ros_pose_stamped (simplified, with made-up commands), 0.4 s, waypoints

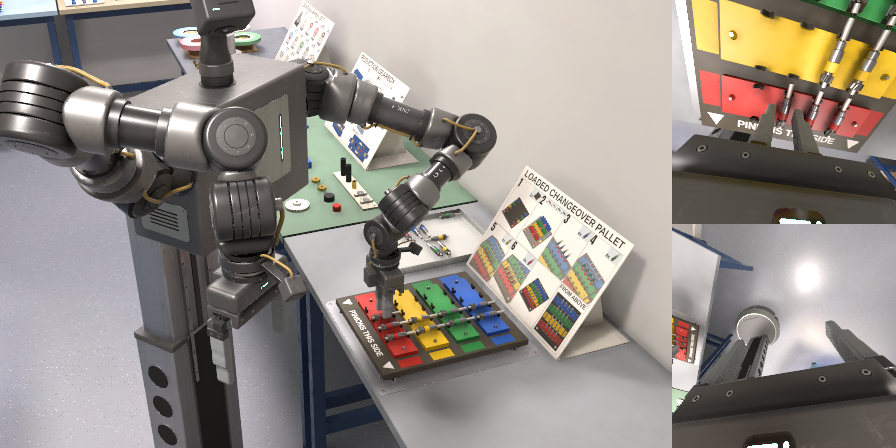R 452 -446 462, 0 0 -100, 0 -100 0, 110. L 302 211 66, 0 0 -100, 78 -63 0, 24. Base. Camera 977 -1086 1107, -46 74 -49, 85 52 -1
right_pose: {position: {x: 0.4520, y: -0.4457, z: 0.4618}, orientation: {x: 1.000, y: 0.000, z: 0.000, w: 0.000}}
right_gripper: {position: 0.1100}
left_pose: {position: {x: 0.3020, y: 0.2107, z: 0.0656}, orientation: {x: 0.902, y: 0.433, z: 0.001, w: 0.001}}
left_gripper: {position: 0.0237}
base: {forward: 0.0000, left: 0.0000, turn_left: 0.000}

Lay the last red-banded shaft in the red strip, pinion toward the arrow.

right_pose: {position: {x: 0.4518, y: -0.4462, z: 0.4618}, orientation: {x: 1.000, y: 0.000, z: 0.000, w: 0.000}}
left_pose: {position: {x: 0.2699, y: 0.3011, z: 0.0870}, orientation: {x: 0.815, y: 0.580, z: 0.001, w: 0.000}}
base: {forward: 0.0000, left: 0.0001, turn_left: 0.000}
